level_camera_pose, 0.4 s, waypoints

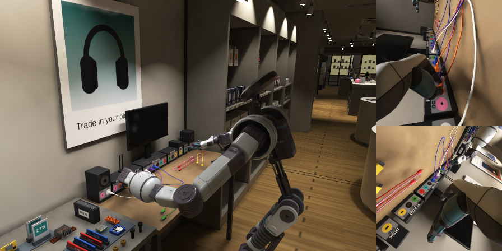R 52 646 2010, -77 11 63, -61 17 -77, 75, tips 21 -10 153, 22 117 155, 8 54 93. L -409 777 1549, -63 65 43, -47 12 -87, 0, tips 18 -43 153, 24 -71 156, 9 -56 79. Base. Camera 835, 0 24 97, 100 -1 0
R513661753423511563439517423075t500500500i500500500m500500500 L398694637437565543453512413000t500500500i500500500m500500500 B500500500

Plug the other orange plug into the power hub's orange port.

R512666759452529583416510447055t500513500i500482500 L404686632436565541452507413004t501504499i500496499m500501500
